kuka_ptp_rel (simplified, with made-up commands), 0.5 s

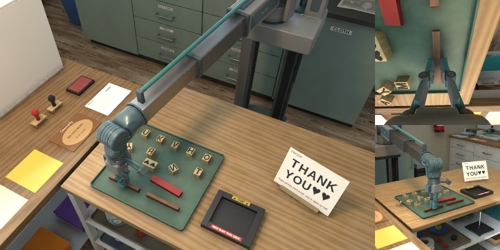R joints 10 86 268 253 0 -86 -99, 1015 -163 30, 0 0 -100, 100 0 0, 11. Torso joints 696. Camera 1484 329 997, -60 -32 -73, -47 88 0

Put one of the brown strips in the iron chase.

PTP_REL {A1 -0.31, A2 1.06, A3 -1.4, A4 -1.4, A5 0.00, A6 -1.05, A7 0.31}
GRIP(6.6)
